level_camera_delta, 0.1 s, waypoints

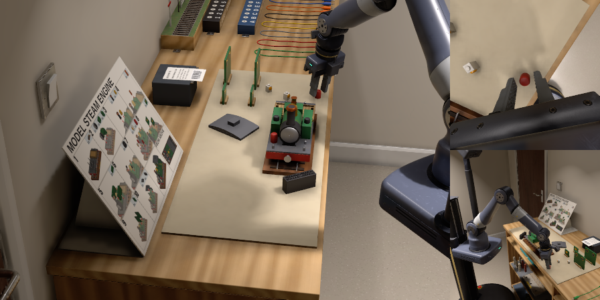R 271 1023 1927, -10 99 14, 81 0 59, 32. Base. Camera 1904, 0 54 84, 100 0 0

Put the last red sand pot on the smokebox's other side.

R500500500500500500500 B500500500
